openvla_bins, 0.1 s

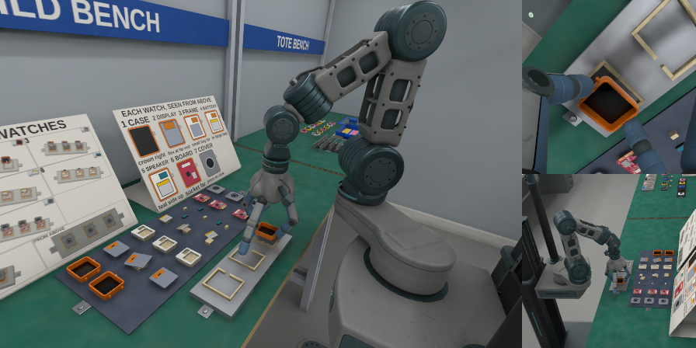R 16 131 676, -10 90 42, -87 -28 40, 48, tips 0 -33 158, 114 0 147, 0 33 158, -117 0 144. Base. Camera 1253, 9 -90 -42

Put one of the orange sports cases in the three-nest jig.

128 129 129 128 128 128 52 128 128 128 128 128 128 128 128 128 128 128 128 128 128 128
